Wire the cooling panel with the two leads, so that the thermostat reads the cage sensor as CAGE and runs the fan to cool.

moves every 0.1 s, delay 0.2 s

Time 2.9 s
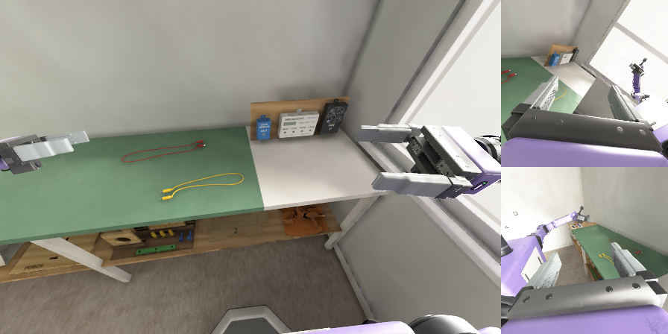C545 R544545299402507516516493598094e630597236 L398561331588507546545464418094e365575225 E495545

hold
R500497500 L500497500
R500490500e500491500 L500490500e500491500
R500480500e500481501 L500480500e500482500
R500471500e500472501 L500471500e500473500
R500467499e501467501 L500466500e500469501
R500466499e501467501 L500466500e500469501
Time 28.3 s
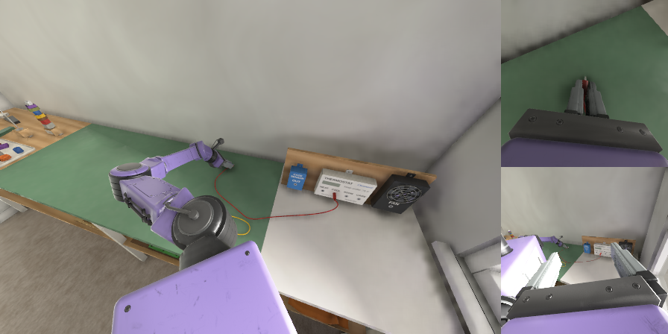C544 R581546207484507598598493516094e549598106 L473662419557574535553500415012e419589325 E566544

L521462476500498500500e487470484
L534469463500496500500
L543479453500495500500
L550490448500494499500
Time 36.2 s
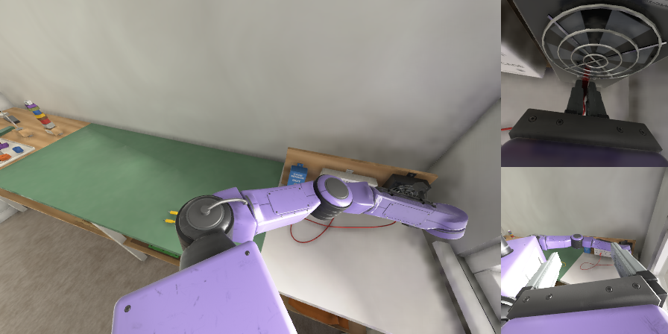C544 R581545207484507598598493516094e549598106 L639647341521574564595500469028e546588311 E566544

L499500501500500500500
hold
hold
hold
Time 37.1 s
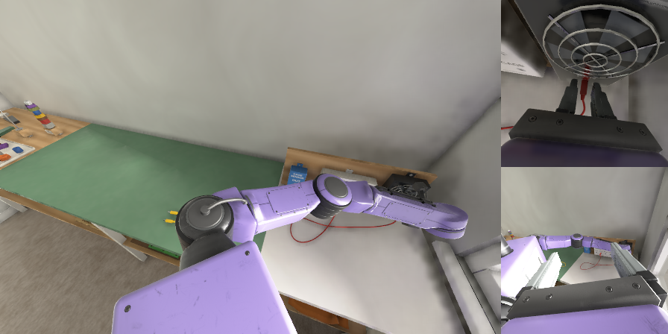C544 R581545207484507598598493516094e549598106 L638644339521574563595500469034e545587313 E566544

L466458489504514499500
L459459501505519498500
L455462510506523498500e444475566
L454464514505524497500e437481562
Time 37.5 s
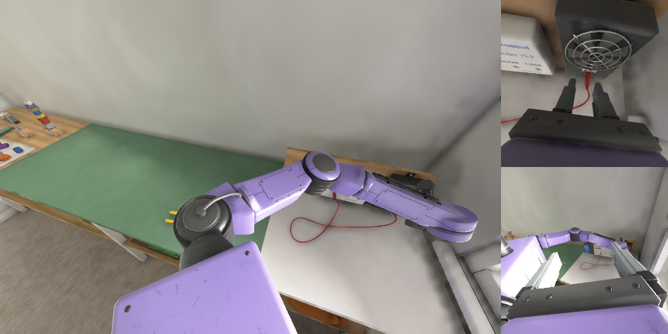C544 R581545207484507598598493516094e549598107 L629632336532571563589499455034e538577329 E566544

L453464515505525497500e431484556
L453464515505525496500
L452464515505525496500
L452464514505525495500
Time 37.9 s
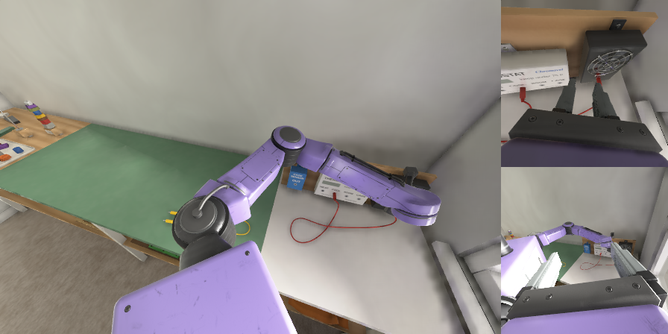C544 R581546207484507598598493517094e549598106 L617623339548567557577499436034e518571347 E566544

L451464514505525495500
L450464513505525495500
L449464513504526494500
L448464512504526494500
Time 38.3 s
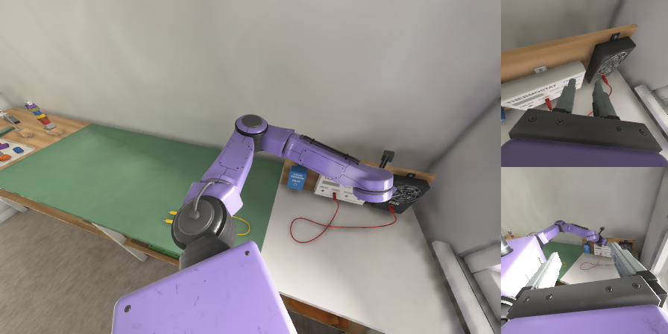C544 R581545207484507598598493517094e549598106 L603612344565561545558500418034e493570357 E566544

L448465511503525494500
L451467510503523494500
L459472508502519494500
L468477506501515495500
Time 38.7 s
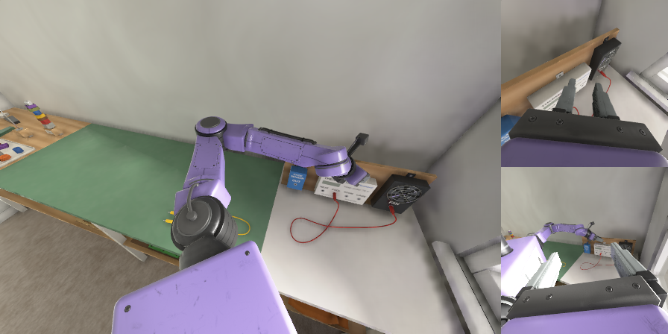C544 R581545207484507598598493517094e549598106 L587602347578556529535500406034e465574357 E566544

L480486504
hold
L497497501500502499500
hold
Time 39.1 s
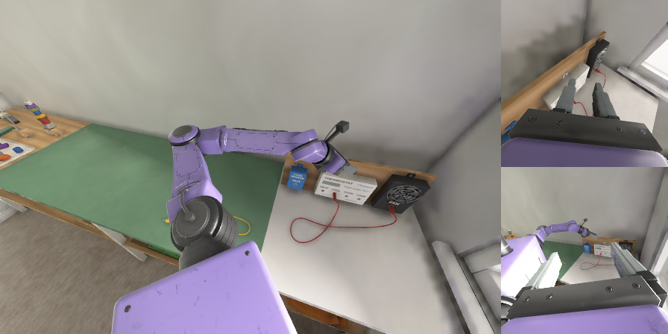C544 R581545207484507598598493516094e549598106 L579596349583552519522500403034e451578353 E566544

hold
hold
hold
B499500504
B498500511
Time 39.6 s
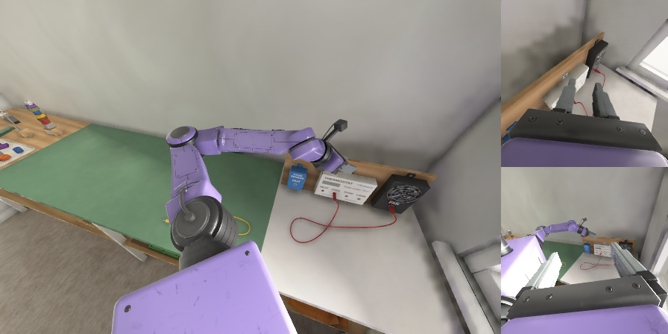C544 R581545207484507598598493516094e549598106 L579596349584552518521500402034e451578353 E566544

B496500520
L498500501 B495500528
B493500535
R499500501 B492500543
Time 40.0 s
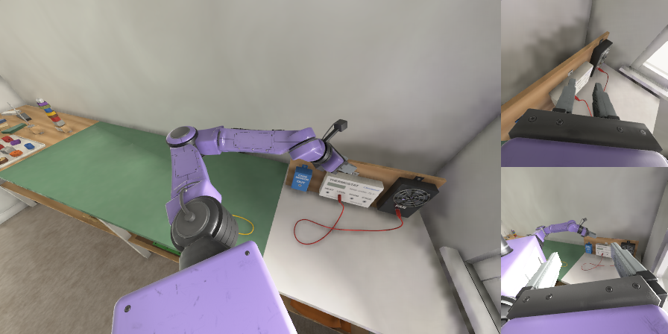C544 R581546207484507598598493516094e548598106 L579596349583552518522500402034e453578354 E566544

B490500550
L499499500 B490500557
B488499563
L499499501 B488499570
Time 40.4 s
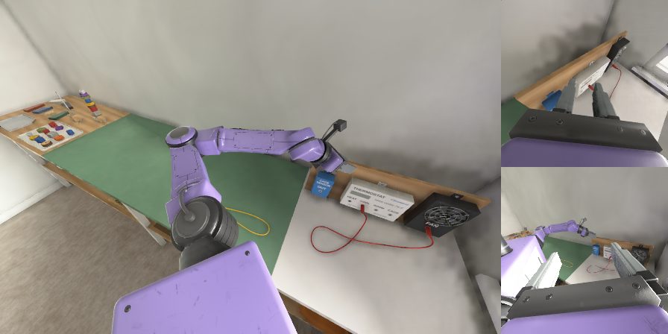C544 R581546208484507598598493516094e549598106 L578596349583552518522500402034e450578353 E566544

L499500501 B487499575
R499499500 B486499578
B485499584
L499500500 B485499586
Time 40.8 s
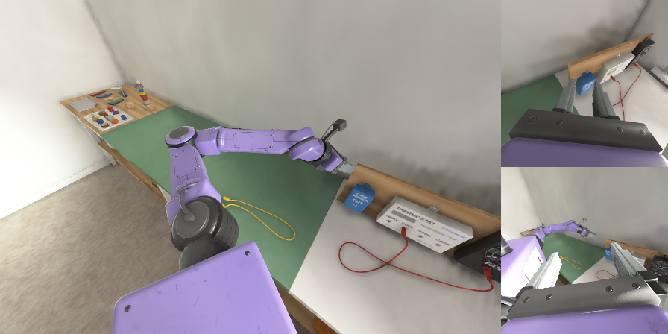C544 R581546208484507598598493516094e549598106 L578596349583552518522500402034e450578353 E566544

B485499588
B484498590
B484498592
R500500500 B485498590
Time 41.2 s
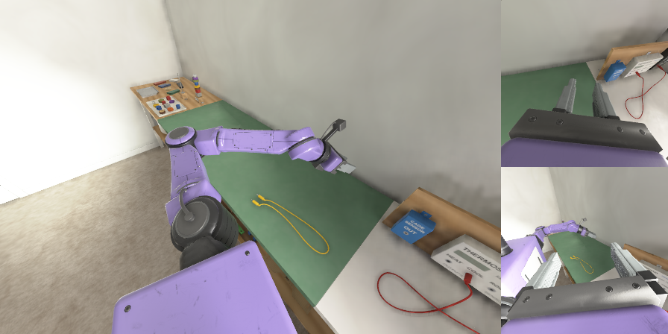C544 R581545208484507598598493516094e546598105 L578596349583552518522500402034e455579354 E566544

B485498587
B485498586
B486498584
B487498579
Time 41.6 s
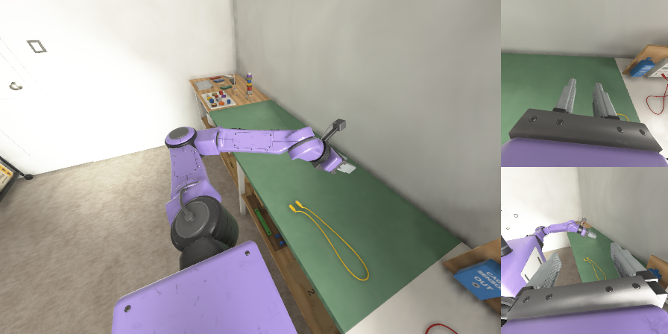C544 R581546208484507598598493516094e549598106 L578596349584552518521500402034e450579353 E566544

B487498575
B488498570
B489498564
B491498557
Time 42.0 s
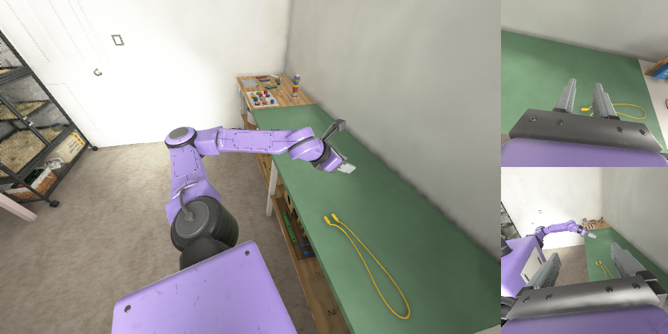C544 R581545208484507598598493516094e549598106 L578596349584552518521500402034e450579352 E566544

R500500499 L501500499 B492498551
B493498543
L502500499 B494498537
R500500499 B495498528
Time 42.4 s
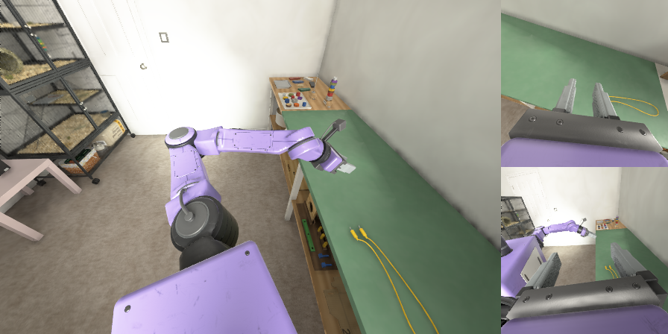C544 R581545208484507598598493516094e549598106 L578596349584552518522500402034e450579353 E566544

B497499520
B499499511
R501500499 L502500499
hold
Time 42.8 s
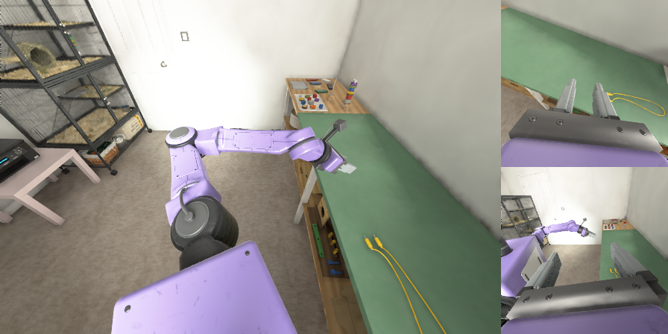C544 R581545208484507598598493516094e549598106 L579596349584552518521500402034e451578353 E566544

hold
hold
hold
hold
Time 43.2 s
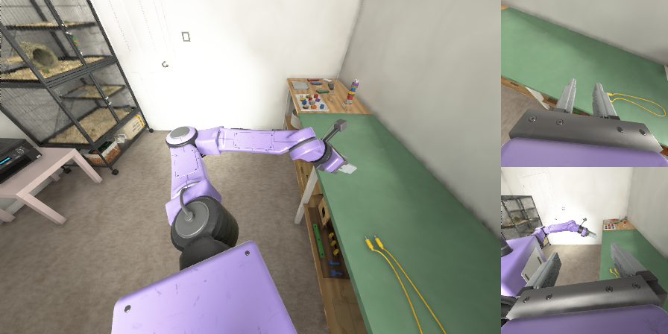C544 R581545207484507598598493516094e549598106 L579596349583552518522500402034e451578353 E566544

hold
B500500500
E493500
E474499
E446498
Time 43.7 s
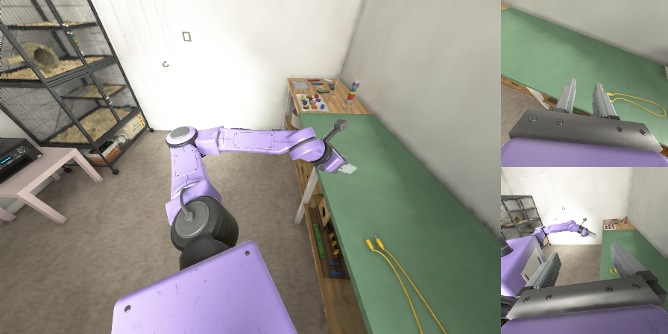C544 R581545207484507598598493516094e549598107 L579596349583552518522500402034e451578353 E566544

E413497
E382497
E356496
E338496
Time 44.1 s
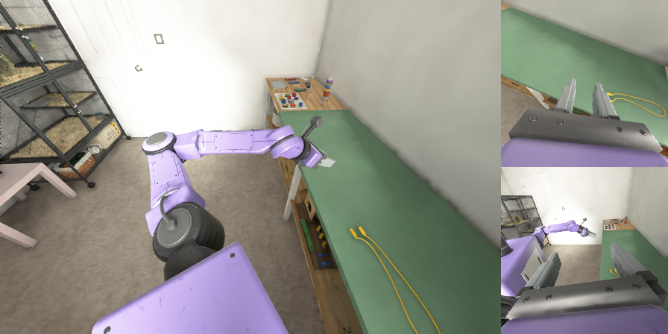C543 R583546225463507593593493537094e574598120 L551596363578552536542500409034e425578340 E554543

E327496
E325496
E332496
E347496
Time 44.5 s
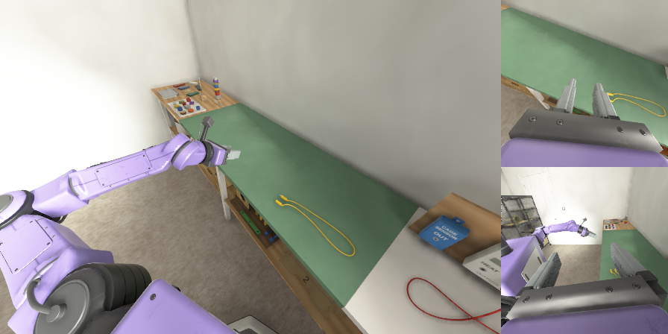C543 R568546276415507552552493585094e623599186 L459597367540552575588500453034e372579272 E517543

E370496
E399497
E433498
hold
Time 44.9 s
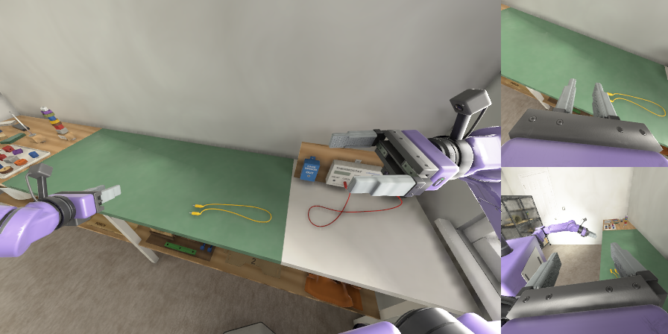C542 R527546307400507493492493599094e624599266 L386597317489552585599500513034e370579190 E481542

hold
hold
hold
hold
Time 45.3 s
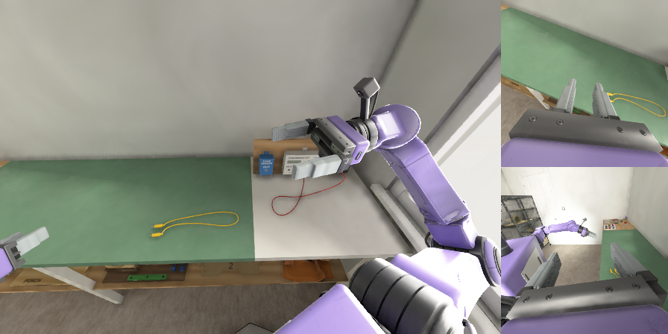C541 R512546310403507476475493597094e616599287 L372597296475552582596500530034e378579168 E471541

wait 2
R500500501
R499501504500501499500
R496503511500503497500
R493505520501505494500
R490508529501507491500e502474510
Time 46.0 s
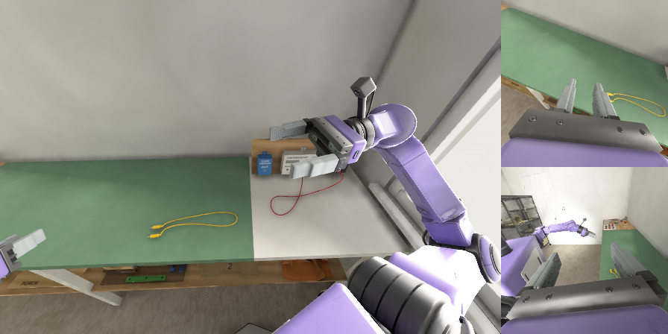C541 R512547311403508476476493597094e616599287 L371597296475552582595500530034e378579168 E471541

R487511538502508488500e502465513
R482514546502509486500e499458518
R478517553503510484500
R472520559504510482500
